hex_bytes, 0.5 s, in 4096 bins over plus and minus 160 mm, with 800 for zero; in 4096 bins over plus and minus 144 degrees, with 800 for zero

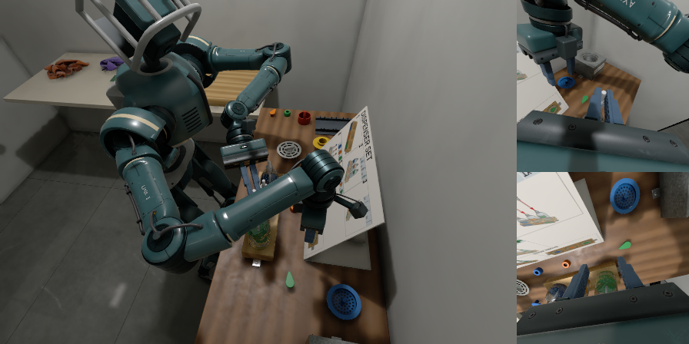R 96 573 314, 0 100 1, -25 1 -97, 52. L -37 504 376, 23 40 -89, -97 0 -25, 8. Base. Camera 1624, -4 76 65, 100 5 0

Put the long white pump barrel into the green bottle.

800800800800800800865597800912800800800EE9800800800
